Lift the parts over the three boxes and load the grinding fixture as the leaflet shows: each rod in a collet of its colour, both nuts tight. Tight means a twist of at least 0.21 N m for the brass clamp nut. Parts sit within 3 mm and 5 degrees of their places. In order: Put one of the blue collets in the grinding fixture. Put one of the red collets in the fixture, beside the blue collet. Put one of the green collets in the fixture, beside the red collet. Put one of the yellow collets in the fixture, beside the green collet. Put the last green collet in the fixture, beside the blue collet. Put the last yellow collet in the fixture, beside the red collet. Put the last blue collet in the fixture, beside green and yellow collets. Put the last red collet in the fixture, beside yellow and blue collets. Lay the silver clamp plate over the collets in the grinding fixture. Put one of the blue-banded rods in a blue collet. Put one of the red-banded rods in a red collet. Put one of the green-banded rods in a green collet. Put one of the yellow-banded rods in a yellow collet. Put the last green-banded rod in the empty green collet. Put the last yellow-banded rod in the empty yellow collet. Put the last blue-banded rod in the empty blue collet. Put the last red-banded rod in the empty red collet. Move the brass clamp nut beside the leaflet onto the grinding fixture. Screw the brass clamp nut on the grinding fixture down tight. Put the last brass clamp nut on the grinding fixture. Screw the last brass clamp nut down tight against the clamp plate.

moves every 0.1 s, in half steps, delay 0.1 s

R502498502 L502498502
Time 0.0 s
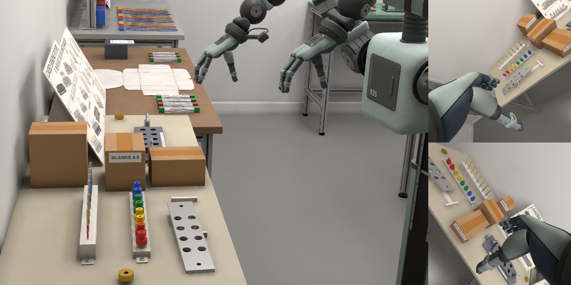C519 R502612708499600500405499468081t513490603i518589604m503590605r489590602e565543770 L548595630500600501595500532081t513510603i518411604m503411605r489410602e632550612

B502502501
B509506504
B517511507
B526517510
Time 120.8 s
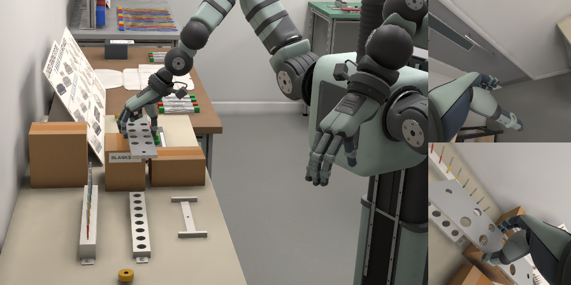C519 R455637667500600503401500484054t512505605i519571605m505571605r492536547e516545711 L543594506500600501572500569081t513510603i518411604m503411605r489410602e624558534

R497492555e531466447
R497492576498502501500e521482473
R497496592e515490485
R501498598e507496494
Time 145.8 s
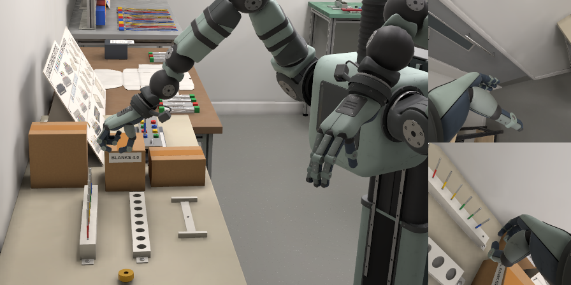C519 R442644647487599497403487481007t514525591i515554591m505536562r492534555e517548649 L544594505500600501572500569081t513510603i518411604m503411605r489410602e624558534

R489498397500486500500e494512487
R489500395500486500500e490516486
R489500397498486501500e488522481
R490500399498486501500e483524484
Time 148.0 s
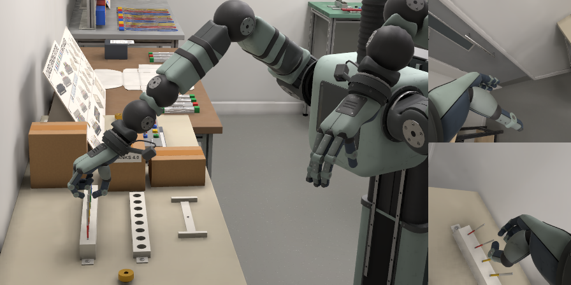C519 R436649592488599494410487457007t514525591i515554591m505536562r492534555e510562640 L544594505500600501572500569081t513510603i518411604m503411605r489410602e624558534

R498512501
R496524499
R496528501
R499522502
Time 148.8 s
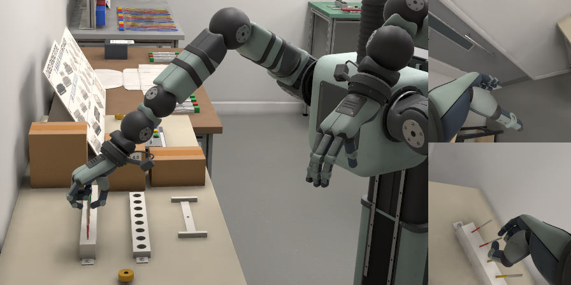C519 R435654592488599494410487457007t514525591i515554591m505536562r492534555e508566639 L544594505500600501572500569081t513510603i518411604m503411605r489410602e624558534

Rt500501500i500499500
Rt500504500i500495500
hold
Ri500495500
Rt500503500i500495500
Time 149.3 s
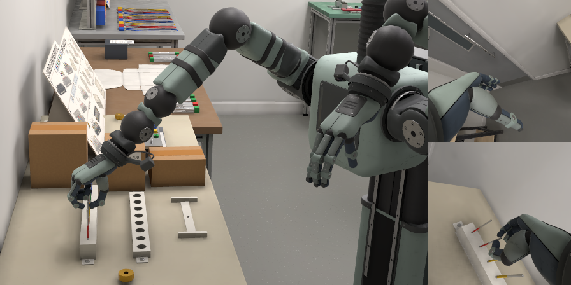C519 R435654592488599494410487457002t514529591i515550592m505536562r492534555e508566639 L544594505500600501572500569081t513510603i518411604m503411605r489410602e624558534

Ri500495500
Rt500503500i501495500
Rt500503500
Rt500499500i500499500
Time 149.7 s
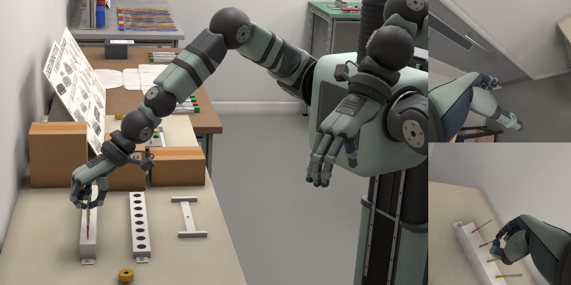C519 R435654592488599494410487457000t514531591i516545592m505536562r492534555e508566639 L544594505500600501572500569081t513510603i518411604m503411605r489410602e624558534

Rt500501499i500499499m500500499r500500499
Rm500500498r500500498
Rt500503499i500498499
Rm500500498
Rt501502499
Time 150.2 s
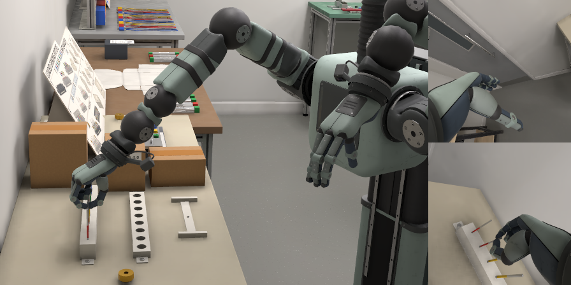C519 R435654592488599494410487457000t514531591i516544592m505536561r492534554e508566639 L544594505500600501572500569081t513510603i518411604m503411605r489410602e624558534

Rr500501499
R501496502
R501478502
R502454501
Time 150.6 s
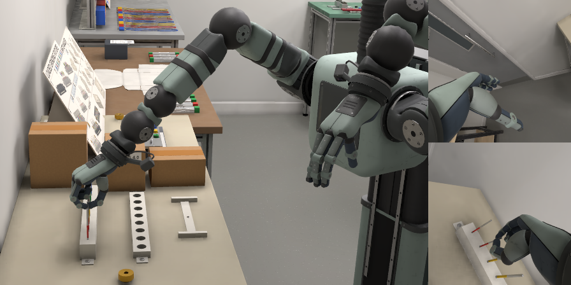C519 R435654592488599494410487457000t515531590i516544592m505536560r492534553e508566639 L544594505500600501572500569081t513510603i518411604m503411605r489410602e624558534

R503438503
R503428503
R501416504
R499404504
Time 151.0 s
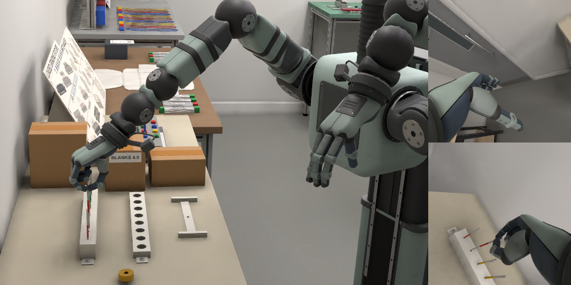C519 R435642592488599494410487457000t515531590i516544592m505536559r492535552e511559641 L544594505500600501572500569081t513510603i518411604m503411605r489410602e624558534

R499394513
R504400528
R507424554500506500500
R508458579500512500500
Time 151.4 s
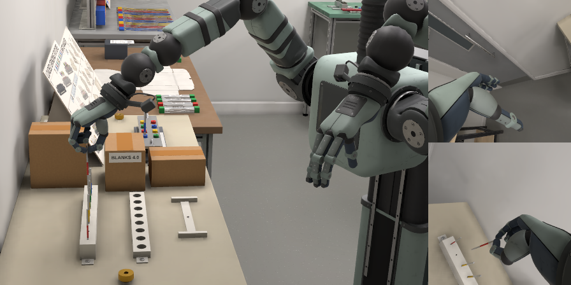C519 R435621594488599494410487458000t515531590i516544592m505536559r492535552e517550647 L544594505500600501572500569081t513510603i518411604m503411605r489410602e624558534

R510482599500514500500
R511494609500514500500
R511498611500514500500
R511498611502516499500
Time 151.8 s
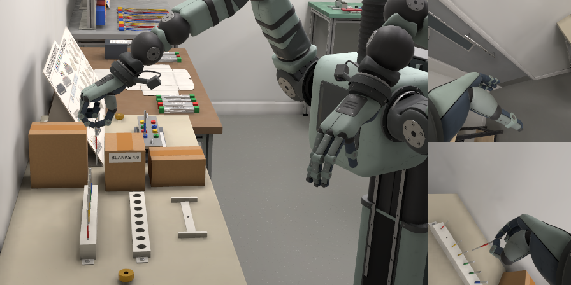C519 R437616613487599495407486466000t515531590i516544592m505536559r492535552e522541656 L544594505500600501572500569081t513510603i518411604m503411605r489410602e624558534

R511500611502516499500
R513500611500514500500
R514500613500514500500
R512498613500514500500
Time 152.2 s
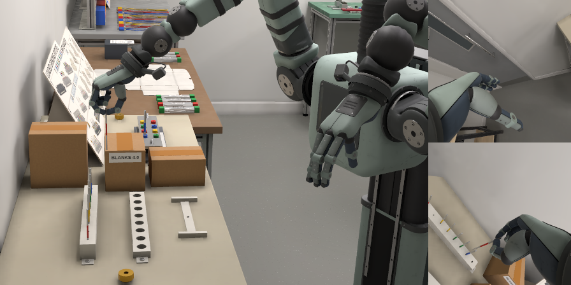C519 R439616637487599497404486477000t515531590i516544592m505536559r492535552e527536667 L544594505500600501572500569081t513510603i518411604m503411605r489410602e624558534

R511498611500514500500
R511500609500514500500
R511500611502516499500e513492538
R511500611502516499500e513494517
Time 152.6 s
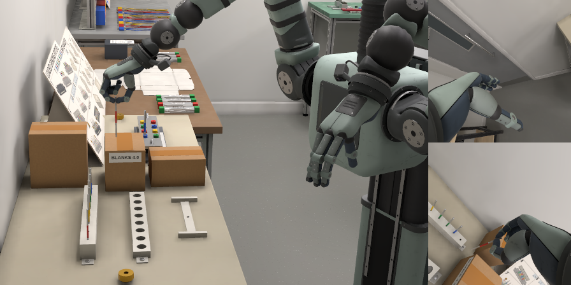C519 R442616660486599498402486487000t515531590i516544592m505536559r492535552e530533679 L544594505500600501572500569081t513510603i518411604m503411605r489410602e624558534

R511500611500514500500e509498495
R511498611500514500500e502500485
R513498611500514500500e492504486
R513500611500516500500e482506488
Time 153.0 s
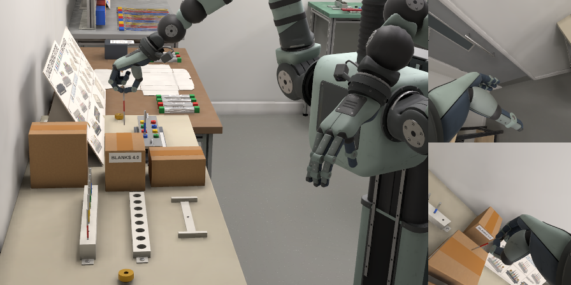C519 R444616684486599499401486498000t515531590i516544592m505536559r492535552e532532680 L544594505500600501572500569081t513510603i518411604m503411605r489410602e624558534

R512500613500516500500e473510493
R511500611500514500500e464514498
R512500613500514500500e457518504
R511500611502516499500e451520510
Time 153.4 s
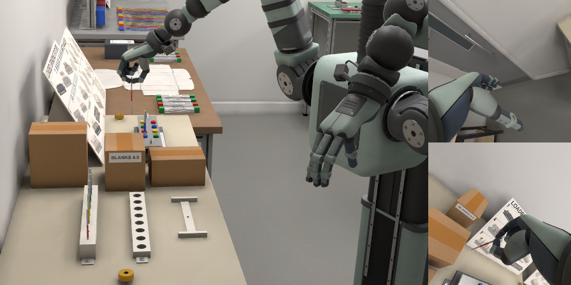C519 R446616707486599501401486509000t515531590i516544592m505536559r492535552e527534679 L544594505500600501572500569081t513510603i518411604m503411605r489410602e624558534

R511498611502516499500e450522521
R513498609501514502500e464520540
R513500604501516502500
R513506596500518500500
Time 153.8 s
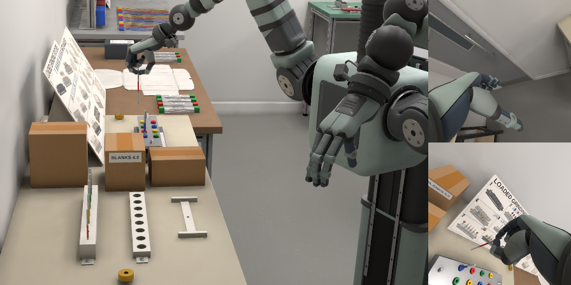C519 R448616731486599503403486519000t515531590i516544592m505536559r492535552e518538684 L543594505500600501572500569081t513510603i518411604m503411605r489410602e624558534

R511532582500512500500
R508562562
R504582536e448544536
R501586512t500501500i501497499e444546516
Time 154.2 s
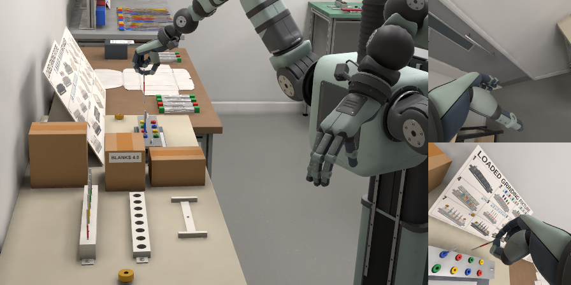C519 R450623749487599504405486527000t515531590i516544592m505536559r492535552e514542697 L544594505500600501572500569081t513510603i518411604m503411605r489410602e624558534

R502574499e460536514
R503552497e477524515
R506524500
hold
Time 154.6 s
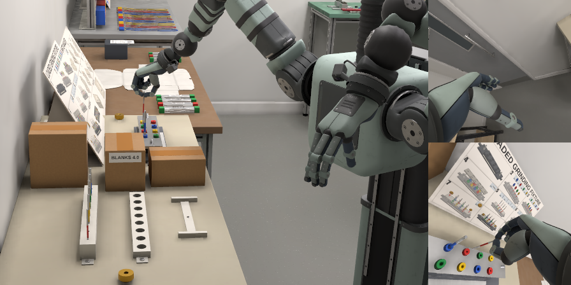C519 R450639750487599504405486527000t515531591i516543592m505536559r492535552e505550701 L543594505500600501572500569081t513510603i518411604m503411605r489410602e624558534

hold
hold
hold
R502500499
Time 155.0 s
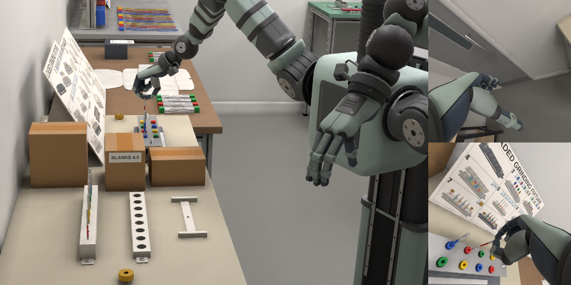C519 R451639750487599504405486527000t515531591i517543592m505536559r492535552e505550701 L544594505500600501572500569081t513510603i518411604m503411605r489410602e624558534

R503500497
R505502494
R502504493
R501506496
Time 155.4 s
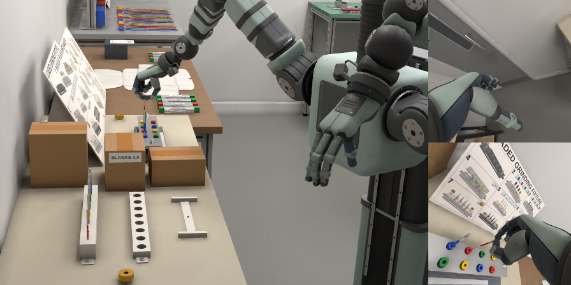C519 R451640749487599504405486527000t515531591i517543592m505536559r492535552e505550701 L543594505500600501572500569081t513510603i518411604m503411605r489410602e624558534

R502504499
hold
R502500501
hold
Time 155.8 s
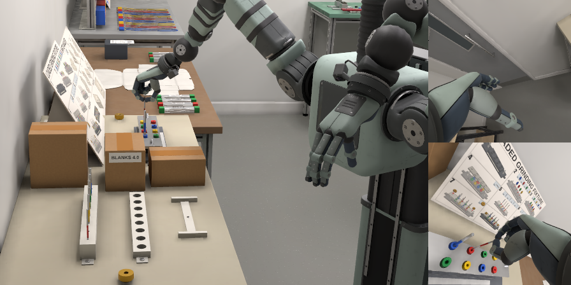C519 R451641749487599504405486527000t515531591i517543592m505536559r492535552e504551701 L543594505500600501572500569081t513510603i518411604m503411605r489410602e624558534

hold
hold
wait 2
R504498499
hold
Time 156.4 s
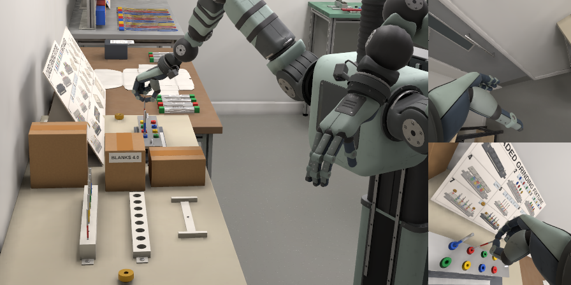C519 R451641749487599504405486527000t515531591i517543592m505536559r492535552e504551701 L543594505500600501572500569081t513510603i518411604m503411605r489410602e624558534

R504498499
hold
hold
R501498502
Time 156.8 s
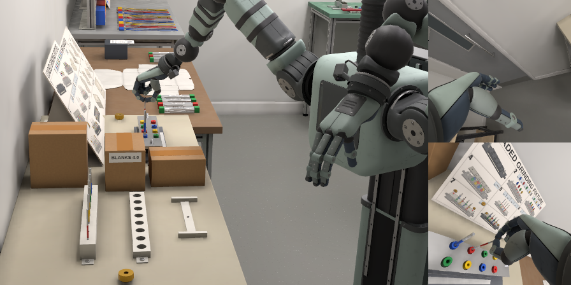C519 R451641749487599504405486527000t515531591i517543592m505536559r492535552e504550701 L543594505500600501572500569081t513510603i518411604m503411605r489410602e624558534

R501498504
hold
hold
hold
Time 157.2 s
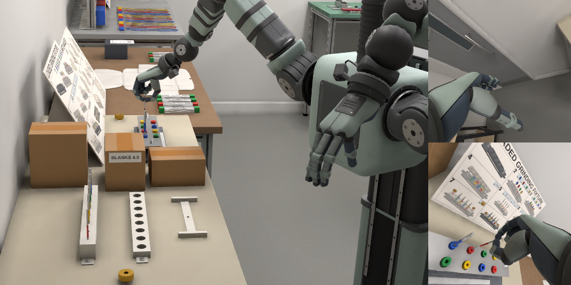C519 R451641749487599504405486527000t515531591i517543592m505536559r492535552e504551701 L543594505500600501572500569081t513510603i518411604m503411605r489410602e624558534

R502502499
R502506499
R502510501
R502508501
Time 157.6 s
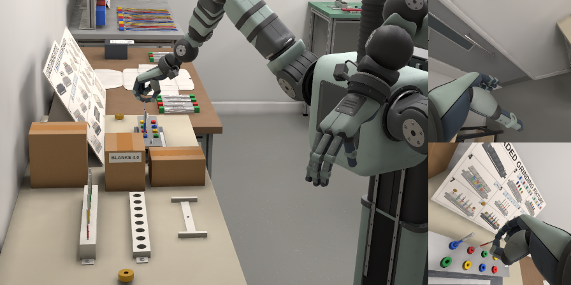C519 R451641749487599504405486527000t515531591i517543592m505536559r492535552e504551701 L543594505500600501572500569081t513510603i518411604m503411605r489410602e624558534

R502504501
hold
hold
hold
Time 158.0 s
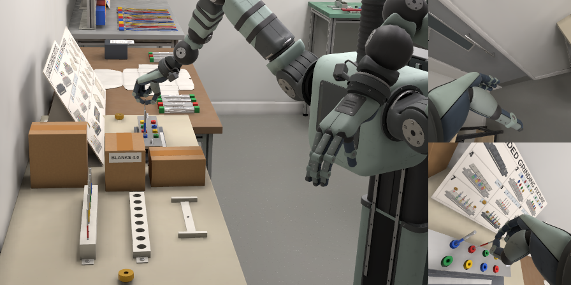C519 R451643749487599504405486527000t515531591i517543592m505536559r492535552e504552702 L543594505500600501572500569081t513510603i518411604m503411605r489410602e624558534

R502510499
R500520500
R498526501
R498524501
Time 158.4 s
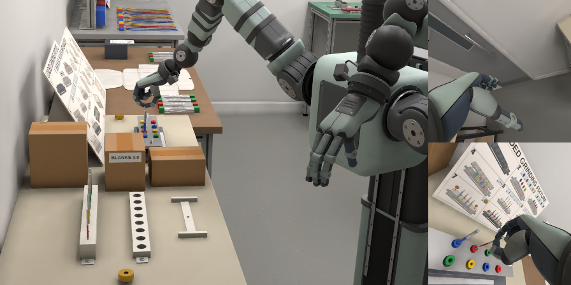C519 R450646749487599504405486527000t515531591i517543592m505536559r492535552e503553702 L544594505500600501572500569081t513510603i518411604m503411605r489410602e624558534

R502514501
hold
hold
hold
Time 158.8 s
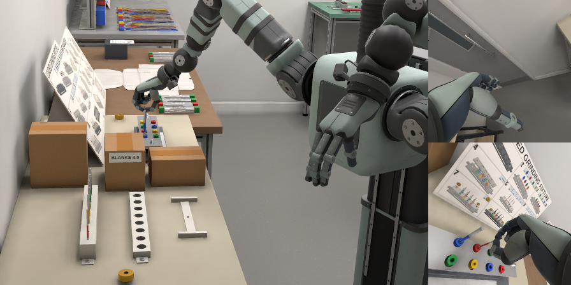C519 R450648749487599504405486527000t515531591i517543592m505536559r492535552e502555704 L543594505500600501572500569081t513510603i518411604m503411605r489410602e624558534

Ri500499499
Rt500501500
Rt500499500i500501500
hold
Rt500498500i500501500
Ri500501500
Rt500497500i500503500
Rt500494500i499508500m500500501r500500501
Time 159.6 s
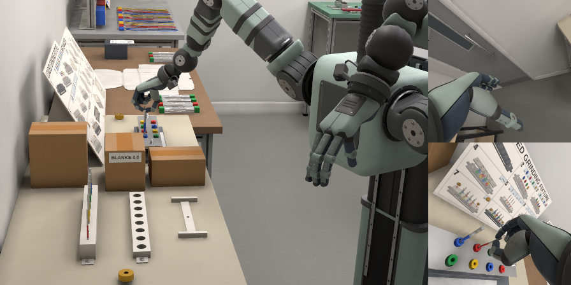C519 R450649749487599504405486527000t514529591i516545592m505536559r492535552e502555704 L543594505500600501572500569081t513510603i518411604m503411605r489410602e624558534

Ri499508500m500500502r500499502
Rt500498500
Ri499502500m500500502r500499502
hold
Rr500500501
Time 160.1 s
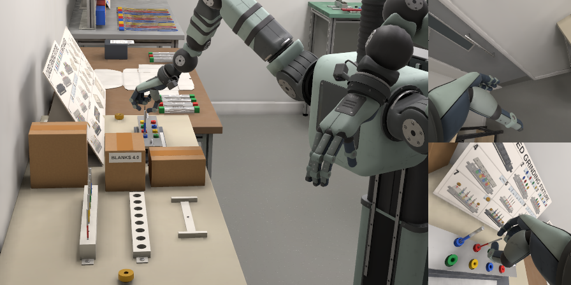C519 R450649749487599504405486527007t514525591i515553592m505536562r492534555e502555704 L543594505500600501572500569081t513510603i518411604m503411605r489410602e624558534

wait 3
R502494499
R501478496
R498464486
R494468458500496500500
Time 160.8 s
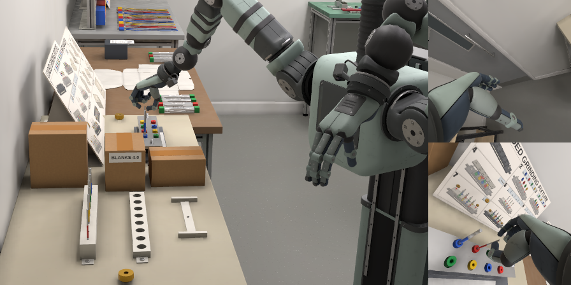C519 R450647749487599504405486527007t514525591i515553592m505536562r492534555e502554703 L543594506500600501572500569081t513510603i518411604m503411605r489410602e624558534

R492480427500490500500
R487488406500486500500
R486488400500486500500
R485488398500486500500
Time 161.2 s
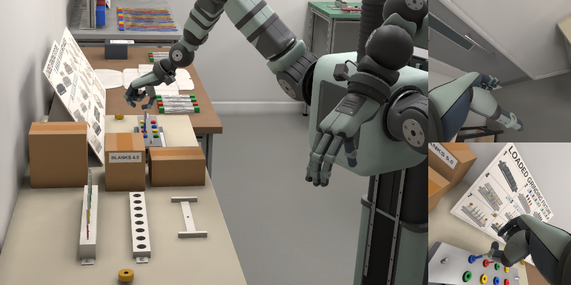C519 R447642732486599503403486520007t514525591i515553592m505536562r492534555e504549693 L543594505500600501572500569081t513510603i518411604m503411605r489410602e624558534

R485488398498484501500
R485488398498484501500
R485488398499482498500
R483492399499484498500e512502428
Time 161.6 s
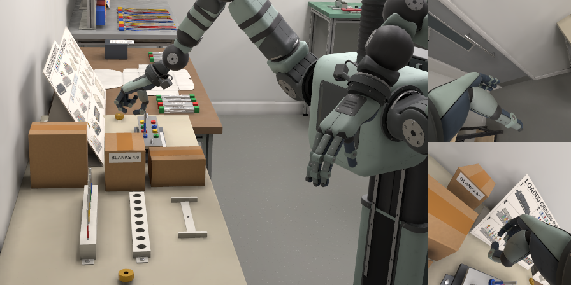C519 R444639710486599501401486509007t514525591i515553592m505536562r492534555e506546678 L544594505500600501572500569081t513510603i518411604m503411605r489410602e624558534

R483494399500486500500e512506428
R486496400500488500500e516508431
R486498400498488501500e518512432
R484502401498488501500e515516437
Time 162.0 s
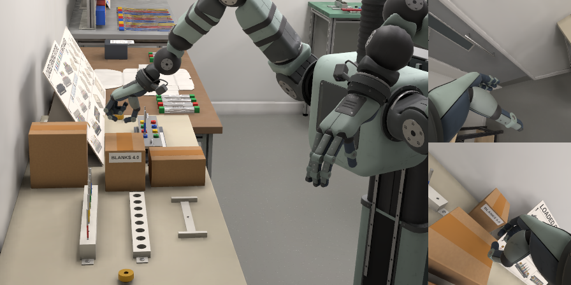C519 R440638688487599500401487499007t514525591i515553592m505536562r492534555e509547663 L543594505500600501572500569081t513510603i518411604m503411605r489410602e624558534

R483506399500486500500
R484508401500484500500
R484510401500484500500
R484512401500484500500e507512473
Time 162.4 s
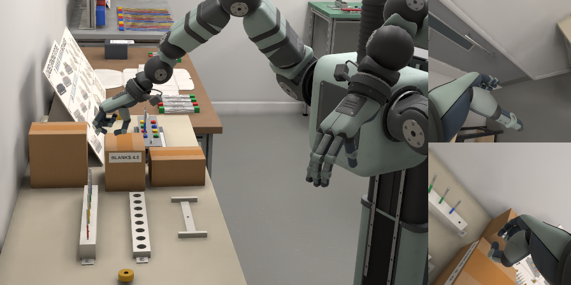C519 R437639669487599499401487490007t514525591i515553592m505536562r492534555e513550651 L544594505500600501572500569081t513510603i518411604m503411605r489410602e624558534

R486512400498486501500e502504491
R484510401498486501500e498506494
R485510404500486500500e493512491
R485512413500486500500e488516493
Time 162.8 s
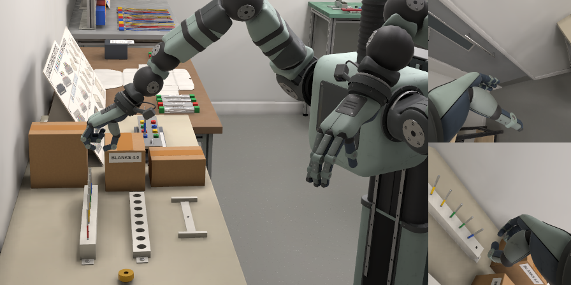C519 R433642644487599497403487478007t514525591i515553592m505536562r492534555e514552647 L544594505500600501572500569081t513510603i518411604m503411605r489410602e624558534

R487514425498488501500
R492524452498492501500
R498530480
R501522496
